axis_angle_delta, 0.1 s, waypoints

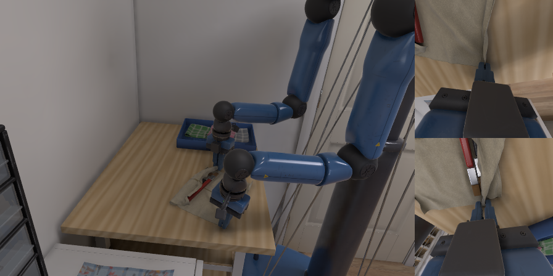R 398 -71 26, 0 -1 -100, 86 -50 0, 10. L 392 226 20, 6 -16 -99, -84 52 -13, 2. Base. Camera 480 828 583, -3 -90 -44, -100 0 6

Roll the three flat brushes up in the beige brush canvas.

right position: 0.0 0.0 0.0; rotation: 0.25 -0.27 0.93 0.2; gripper: 1.5
left position: 0.0 -0.1 0.0; rotation: 0.94 0.09 -0.34 0.4; gripper: 0.3
base: 0.0 0.0 0.0
